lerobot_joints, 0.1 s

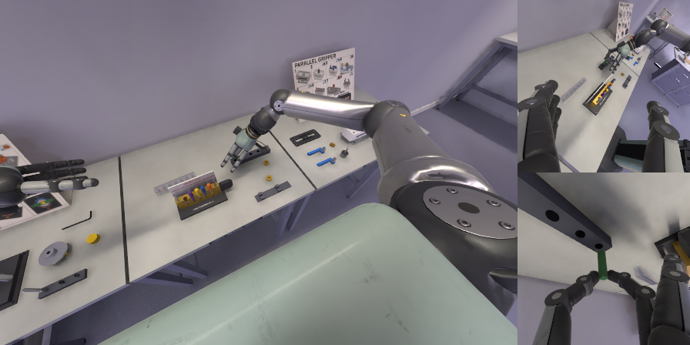R joints 69 50 -78 96 -52 -5 -15, 625 -154 88, 33 47 -82, -80 60 2, 8, tips 0 -15 144, 23 90 139, 0 11 146, -23 91 138. L joints 145 81 -146 115 -32 39 -173, 510 247 308, 25 -81 -52, -78 -49 39, 126, tips 0 76 145, 23 -74 147, 0 -74 147, -23 -74 147. Torso joints 785. Base. Camera 120 -31 651, 52 -25 -82, -43 -90 0
{"right_j1.pos": 68.6, "right_j2.pos": 50.0, "right_j3.pos": -78.3, "right_j4.pos": 95.7, "right_j5.pos": -51.5, "right_j6.pos": -5.1, "right_j7.pos": -15.2, "right_grip.pos": 6, "right_thumb_x.pos": 0.0, "right_thumb_y.pos": -14.6, "right_thumb_z.pos": 144.1, "right_index_x.pos": 23.0, "right_index_y.pos": 90.3, "right_index_z.pos": 139.2, "right_middle_x.pos": 0.0, "right_middle_y.pos": 11.3, "right_middle_z.pos": 146.1, "right_ring_x.pos": -23.0, "right_ring_y.pos": 91.0, "right_ring_z.pos": 138.4, "left_j1.pos": 145.2, "left_j2.pos": 81.2, "left_j3.pos": -145.8, "left_j4.pos": 115.0, "left_j5.pos": -32.3, "left_j6.pos": 39.0, "left_j7.pos": -172.9, "left_grip.pos": 100, "left_thumb_x.pos": 0.0, "left_thumb_y.pos": 75.8, "left_thumb_z.pos": 144.9, "left_index_x.pos": 23.0, "left_index_y.pos": -74.1, "left_index_z.pos": 146.5, "left_middle_x.pos": 0.0, "left_middle_y.pos": -74.1, "left_middle_z.pos": 146.5, "left_ring_x.pos": -23.0, "left_ring_y.pos": -74.1, "left_ring_z.pos": 146.5, "t1.pos": 785.2, "forward.pos": 0.0, "left.pos": 0.0, "turn_left.pos": 0.0}

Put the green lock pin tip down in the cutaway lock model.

{"right_j1.pos": 71.0, "right_j2.pos": 48.8, "right_j3.pos": -77.8, "right_j4.pos": 101.4, "right_j5.pos": -54.5, "right_j6.pos": -8.0, "right_j7.pos": -8.7, "right_grip.pos": 0, "right_thumb_x.pos": 0.0, "right_thumb_y.pos": -5.7, "right_thumb_z.pos": 140.3, "right_index_x.pos": 23.0, "right_index_y.pos": 89.9, "right_index_z.pos": 139.3, "right_middle_x.pos": 0.0, "right_middle_y.pos": -3.7, "right_middle_z.pos": 139.2, "right_ring_x.pos": -23.0, "right_ring_y.pos": 86.1, "right_ring_z.pos": 141.2, "left_j1.pos": 144.8, "left_j2.pos": 81.2, "left_j3.pos": -146.0, "left_j4.pos": 114.9, "left_j5.pos": -31.9, "left_j6.pos": 38.9, "left_j7.pos": -173.1, "left_grip.pos": 100, "left_thumb_x.pos": 0.0, "left_thumb_y.pos": 75.8, "left_thumb_z.pos": 144.9, "left_index_x.pos": 23.0, "left_index_y.pos": -74.1, "left_index_z.pos": 146.5, "left_middle_x.pos": 0.0, "left_middle_y.pos": -74.1, "left_middle_z.pos": 146.5, "left_ring_x.pos": -23.0, "left_ring_y.pos": -74.1, "left_ring_z.pos": 146.5, "t1.pos": 788.1, "forward.pos": 0.0, "left.pos": 0.0, "turn_left.pos": 0.0}
